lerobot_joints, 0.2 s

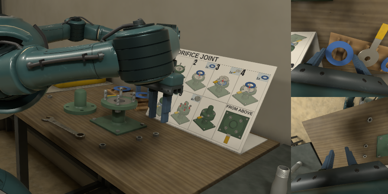R joints 112 50 -102 112 -75 90 -140, 416 -207 140, 0 -1 -100, -34 94 -1, 34. L joints 100 35 -107 67 -78 82 -143, 581 257 64, 1 0 -100, -12 99 -1, 85. Torso joints 292. Base. Camera 53 -894 412, 41 87 -28, 91 -40 8
{"right_j1.pos": 111.8, "right_j2.pos": 50.5, "right_j3.pos": -101.6, "right_j4.pos": 111.8, "right_j5.pos": -75.5, "right_j6.pos": 90.2, "right_j7.pos": -139.7, "right_grip.pos": 31, "left_j1.pos": 99.9, "left_j2.pos": 34.9, "left_j3.pos": -107.3, "left_j4.pos": 67.0, "left_j5.pos": -77.9, "left_j6.pos": 82.1, "left_j7.pos": -143.1, "left_grip.pos": 77, "t1.pos": 292.4, "forward.pos": 0.0, "left.pos": 0.0, "turn_left.pos": 0.0}

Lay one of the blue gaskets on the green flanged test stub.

{"right_j1.pos": 111.8, "right_j2.pos": 50.4, "right_j3.pos": -101.6, "right_j4.pos": 111.8, "right_j5.pos": -75.5, "right_j6.pos": 90.2, "right_j7.pos": -139.7, "right_grip.pos": 31, "left_j1.pos": 104.3, "left_j2.pos": 36.4, "left_j3.pos": -106.1, "left_j4.pos": 74.9, "left_j5.pos": -76.9, "left_j6.pos": 85.4, "left_j7.pos": -134.8, "left_grip.pos": 75, "t1.pos": 292.4, "forward.pos": -0.1, "left.pos": 0.0, "turn_left.pos": 0.0}
